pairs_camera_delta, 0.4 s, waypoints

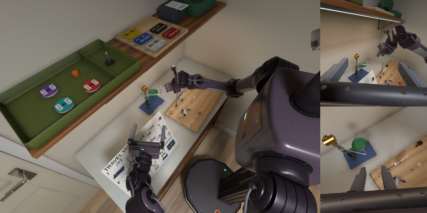R 64 -113 941, -20 8 98, 92 -33 22, 32. L -46 90 636, 12 -76 63, 99 5 -13, 110. Base. Camera 988, -5 -58 -81

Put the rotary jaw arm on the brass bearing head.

R: position x=+73 y=+46 z=+38 rotation rx=-1.1 ry=+8.8 rz=+9.6 grip=-5 | L: position x=+0 y=+0 z=+0 rotation rx=-0.1 ry=-0.1 rz=+0.0 | base forward=+0 left=+0 turn_left=+0.0
